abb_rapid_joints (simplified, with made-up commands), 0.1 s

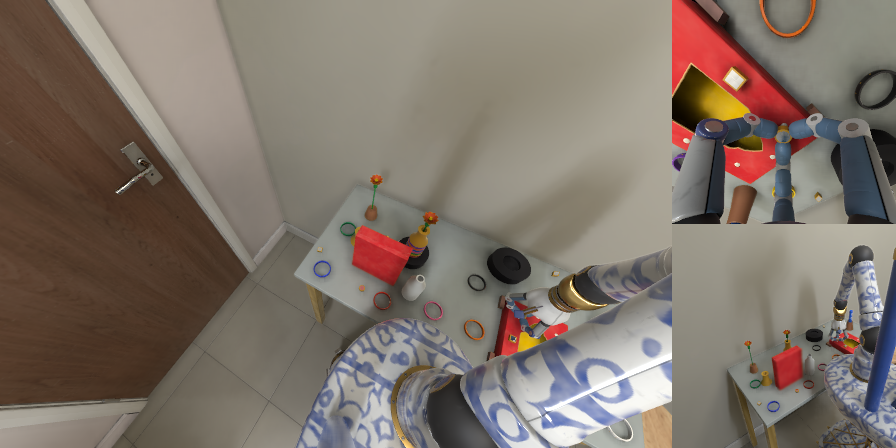R joints 30 33 2 121 -2 26 -42, 398 -186 50, 0 0 -100, 97 24 0, 16, tips 0 -17 132, 13 7 132, -14 7 132. Torso joints 535. Base. Camera 2 185 767, 49 27 -83, 48 -88 0
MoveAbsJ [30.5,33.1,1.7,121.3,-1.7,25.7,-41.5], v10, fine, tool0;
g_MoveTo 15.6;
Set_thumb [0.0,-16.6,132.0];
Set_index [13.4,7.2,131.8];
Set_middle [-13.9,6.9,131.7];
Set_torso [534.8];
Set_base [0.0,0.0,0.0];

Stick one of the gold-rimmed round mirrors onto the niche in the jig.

MoveAbsJ [30.4,34.3,1.7,121.3,-1.8,24.4,-41.4], v60, fine, tool0;
g_MoveTo 0.8;
Set_thumb [0.0,-15.0,131.0];
Set_index [10.8,5.8,130.1];
Set_middle [-11.4,5.5,130.1];
Set_base [0.0,-0.1,0.0];
